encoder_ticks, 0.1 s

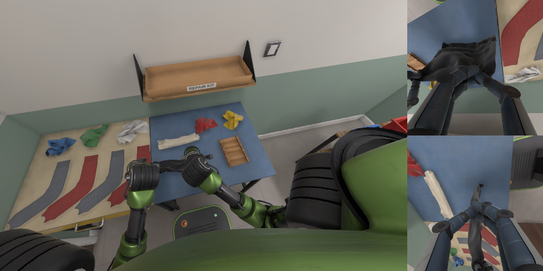R joints -49 -14 137 -37 -84 -134, 366 -19 1000, 21 7 -97, -97 9 -21, 0, tips 0 -7 145, 12 2 146, -12 4 147. L joints -27 -20 147 -41 -100 -97, 375 151 1024, 37 -18 -91, 43 90 -1, 0, tips 0 9 145, 12 -2 146, -12 -3 146. Torso joints 678. Base. Camera 98 -16 1669, 51 -12 -85, -23 -97 0
1494,1893,3607,1632,1089,518,0,0,-7,145,12,2,146,-12,4,147,1740,1816,3718,1582,910,946,0,0,9,145,12,-2,146,-12,-3,146,678,0,0,2048

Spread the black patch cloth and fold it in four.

1494,1893,3607,1632,1090,518,0,0,21,128,12,-20,134,-12,-19,134,1740,1816,3718,1582,910,946,0,0,-17,128,12,20,134,-12,19,133,678,0,0,2048
